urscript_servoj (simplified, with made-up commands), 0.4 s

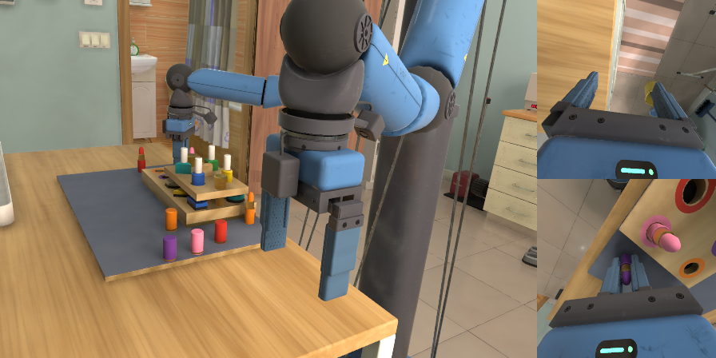R joints 34 -8 103 -1 -95 6, 324 -404 41, 0 1 -100, 65 76 0, 19. L joints 23 21 91 1 -113 -23, 505 385 185, 0 0 -100, 0 100 0, 94. Torso joints 793. Base. Camera 761 705 409, -52 -79 -32, -85 53 7
right: servoj([0.5982, -0.1363, 1.7999, -0.0125, -1.6662, 0.1106])
right: rq_move(203)
left: servoj([0.4072, 0.3692, 1.5836, 0.0114, -1.9654, -0.4025])
left: rq_move(0)
set_torso([0.793])
set_base([0.000, 0.000, 0.0000])

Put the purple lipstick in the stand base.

right: servoj([0.5810, -0.1390, 1.8682, -0.0199, -1.7292, 0.1259])
right: rq_move(208)
set_base([0.000, 0.000, 0.0001])
